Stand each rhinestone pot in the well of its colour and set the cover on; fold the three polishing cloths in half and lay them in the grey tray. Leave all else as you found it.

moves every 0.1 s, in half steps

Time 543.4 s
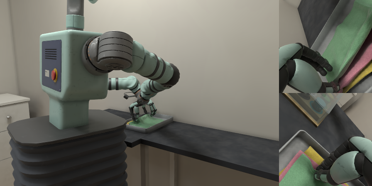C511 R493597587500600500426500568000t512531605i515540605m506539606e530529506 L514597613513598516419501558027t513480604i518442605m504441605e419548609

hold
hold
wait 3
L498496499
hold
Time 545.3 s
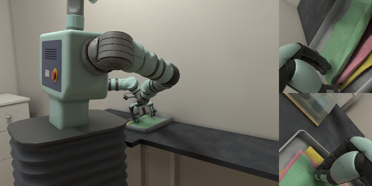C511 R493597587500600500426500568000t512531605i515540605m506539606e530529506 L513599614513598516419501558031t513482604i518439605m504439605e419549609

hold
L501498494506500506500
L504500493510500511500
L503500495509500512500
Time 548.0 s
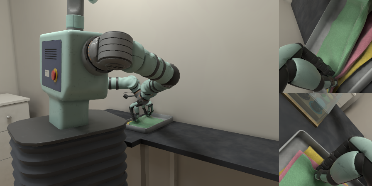C511 R493597587500600500426500568000t512531605i515540605m506539606e530529506 L512598616508597521419494558000t513469606i518458605m504458606e419547610

hold
Lm501506497
hold
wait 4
Lt502483494i502511496
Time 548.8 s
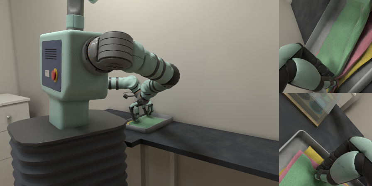C511 R493597587500600500426500568000t512531605i515540605m506539606e530529506 L512598616508597521419494558000t512469605i515458605m504459606e419547610

Rt502513495i502494497m498500498 Lt502490496i502505498m500499498
Rt501501498i502506500m498509499 L499494497t501500498i502494500m500491499
Rt500494499i501510500m498513499 Lt500506499i501489501m500489500
R498498496t500493500i501515501m499513500 L499494497t500507500i501486501m500488501
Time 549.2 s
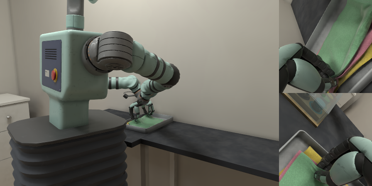C511 R493597587500600500426500568002t513531604i517545605m504546605e530529506 L512598616508597521419494558003t513469604i517455605m504452605e419547610

R497500498i501511500 L499494497i501490500m500494501
R496500500i501505500 L499494497t500503500i500496499
R495498501t500499500m500501500 L497494498
R494498503 L497494498
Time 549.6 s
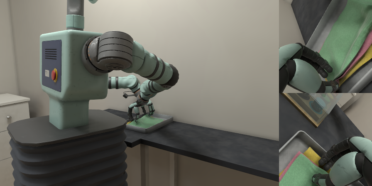C511 R492598587500600500426500568017t513525604i518555605m504554605e529529507 L511597616508597521419494558017t513475604i517446605m504446606e419546610

R491496504 L496494500
R491496504 L497492501
R490494506 L497492501
R490490506 L497488498498500499500
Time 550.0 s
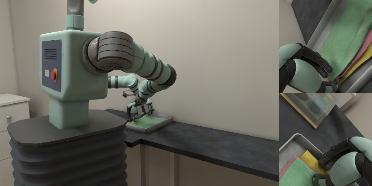C511 R491597589500600500426500568017t513525604i518555605m504554605e527530508 L511597616508597521419494558017t513475604i517446605m504446606e418546611

R491488504 L497484498
R493480500 L496478500499498497500
R496472500 L494472499498498496500
R498464496 L490464497
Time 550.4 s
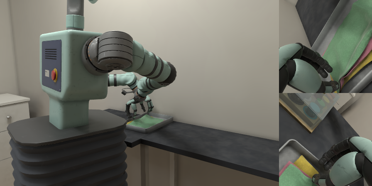C511 R489594590500600500426500568017t513525604i518555605m504554605e527527509 L510593617510598519418497558017t513475604i517446605m504446606e416544612

R498456492 L486460496498500499500
R501454487 L482458494498502499500
R502456485 L479458492497502498500e478488506
R504462486 L481462493498500496500
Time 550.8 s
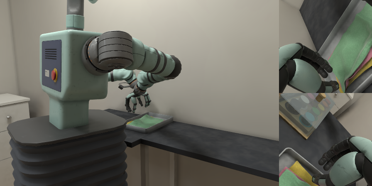C511 R490584588500600501426500568017t513525604i518555605m504554605e531521508 L506583616512598518419499558017t513475604i517446605m504446606e412541614

R504468486e514474496 L482468494
R502476489 L487476495498500499500
R502480492 L491482495497500498500
hold
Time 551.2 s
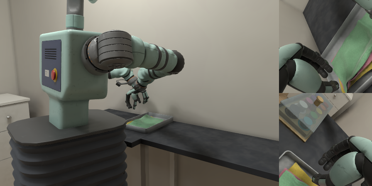C511 R490579586500600500426500568017t513525604i518555605m504554605e534516507 L503579615513598516418502558017t513475604i517446605m504446606e408538615

hold
L498496499
hold
L499496497
hold
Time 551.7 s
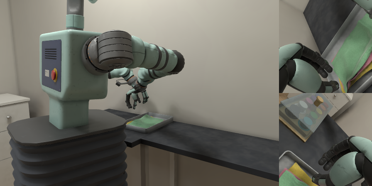C511 R490579586500600500426500568017t513525604i518555605m504554605e534516506 L503579615513598516418502558017t513475604i517446605m504446606e408538615

R501494494t500494500i500506500m500506500 L498494496t500506500i500494500m500494499
R503490490t500488500i500511500m500511500 L497492498t500512500i500488500m500488499
R508486486t500484500i500516500m500515500 L494488499t500516500i500484500m500485500
R513480482t500482500i500517500m500517500 L489484498499500502500t500518500i500482500m500483500
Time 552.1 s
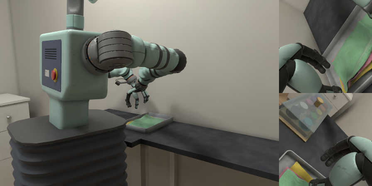C511 R492578585500600500426500568042t512512605i518567605m504567605e536515505 L502577615513598516418501558042t512488604i517433605m503434605e407537615

R516474477t500483500i500516500m500516500 L487480499497498501500t500517500i500484500m500483500
R518470473 L484478500497498501500
R524466470 L479474500496498502500
R527462465 L477468500496498502500m500498500
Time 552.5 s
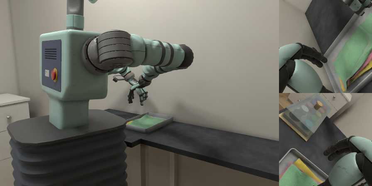C511 R497571579500600501426499568069t512498605i518580605m504580605e542511500 L498573616512598514418502557070t512502604i517420605m503420605e404534616

R530462460498500499500 L469464501495496504500
R535464456498502499500 L459460504494492506500
R537468452500506500500 L452460502493490505500
R538476451500510500500 L449466500494486503500
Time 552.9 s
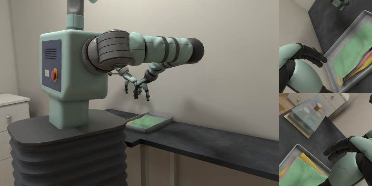C511 R504564570500600501429500570070t512498605i518580605m504580605e549505490 L489565617508599510414502551070t512502604i517420605m503419605e396526617

R539484446497512501500e529476447 L453474498494484503500
R540488444497514501500e526476443 L458480496493486505500
R540488447500514500500e522480446 L462482498495488504500
R542488448500514500500 L462482498495488504500
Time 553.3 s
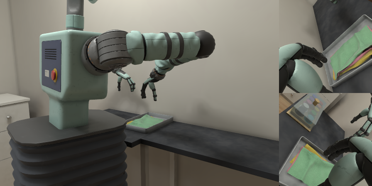C511 R513562558501600501437500577070t512498605i518580605m504580605e555500477 L479561616505600506409502541070t512502604i517420605m503419605e386518616

R540488447497514501500 L462484498495488504500
R538486451497514501500 L462482498495488504500
R535488453500512500500 L464484498495488504500
R530490457500512500500 L469486498496490502500
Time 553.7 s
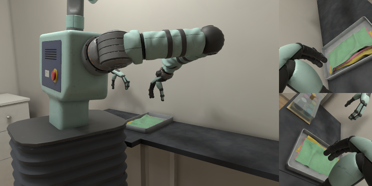C511 R521560549500600501444500583070t512498605i518580605m504580605e559497464 L472558617502600503406501533070t512502604i517420605m503419605e378510614

R526492464500510500500 L474488496496492502500
R522494471500508500500 L478488499496492502500
R518494478498506499500 L482490499497494501500
R513494482498504499500 L486494496499496502500
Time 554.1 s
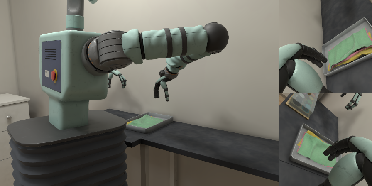C511 R526559543501600500450500586070t512498605i518580605m504580605e559495456 L467556616501600501404501528070t512502604i517420605m503419605e374504612

R507496488 L490494497
hold
hold
R499496497
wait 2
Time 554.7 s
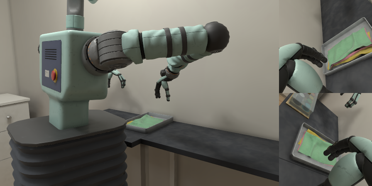C511 R527558542501600500450500587070t512498605i518580605m504580605e559495455 L466556616500600501404500527070t512502604i517420605m503419605e374502611

hold
hold
L497498498
hold
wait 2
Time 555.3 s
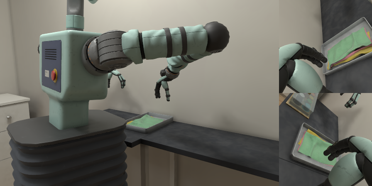C511 R527558542501600500450500587070t512498605i518580605m504580605e559495455 L466556616500600501404500527070t512502604i517420605m503419605e373502611

hold
hold
hold
hold
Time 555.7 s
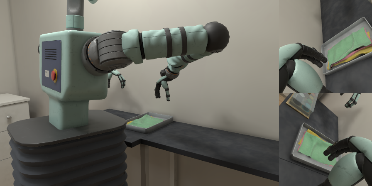C511 R527558542501600500450500587070t512498605i518580605m504580605e559495455 L466556616500600501404500527070t512502604i517420605m503419605e373502611

hold
hold
hold
hold
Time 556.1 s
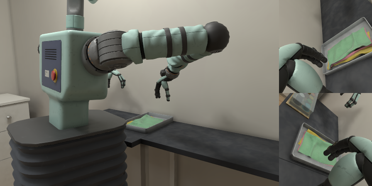C511 R527558542501600500450500587070t512498605i518580605m504580605e559495455 L466556616500600501404500527070t512502604i517420605m503419605e373502611

done
